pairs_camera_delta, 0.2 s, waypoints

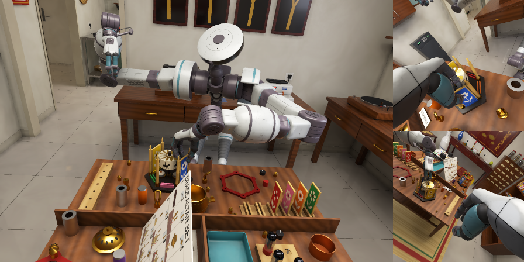R -407 -290 1232, -8 89 44, 13 45 -88, 24, tips 21 35 153, 30 80 155, 6 81 154. L -49 111 1065, -9 88 47, 84 32 -44, 18, tips 18 -39 153, 30 -78 155, 6 -78 154. Base. Camera 1475, 8 -89 -44

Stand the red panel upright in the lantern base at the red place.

R: position x=+0 y=+0 z=+0 thumb thumb_x=+1 thumb_y=-1 thumb_z=+0 index index_x=+0 index_y=+0 index_z=+0 middle middle_x=+0 middle_y=+0 middle_z=+0 | L: position x=+1 y=-11 z=-5 grip=+1 thumb thumb_x=+3 thumb_y=+1 thumb_z=+0 index index_x=+0 index_y=-1 index_z=+0 middle middle_x=+0 middle_y=+0 middle_z=-1
